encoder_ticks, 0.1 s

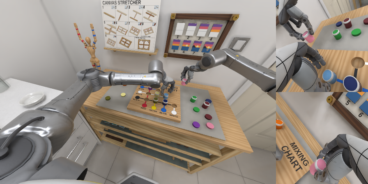R joints 76 47 -59 70 -106 60 -164, 778 -130 136, 3 1 -100, 92 39 3, 28, tips 15 27 134, 26 72 136, 7 71 135, -11 46 61. L joints 70 39 -67 106 55 -62 41, 666 -18 84, 1 -2 -100, -72 69 -2, 48, tips 13 -18 134, 26 -82 136, 7 -82 135, -11 -45 65. Torso joints 625. Base. Camera 137 25 530, 71 22 -67, 30 -95 0
2913,2583,1375,2847,838,2729,185,28,15,27,134,26,72,136,7,71,135,-11,46,61,2847,2491,1288,3258,2675,1343,2514,48,13,-18,134,26,-82,136,7,-82,135,-11,-45,65,625,0,0,2048

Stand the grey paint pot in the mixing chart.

2930,2552,1360,2887,823,2744,228,13,16,38,132,25,65,134,6,67,134,-11,46,61,2857,2532,1312,3280,2698,1318,2530,51,13,-17,134,26,-84,136,7,-84,135,-11,-44,70,625,0,0,2048
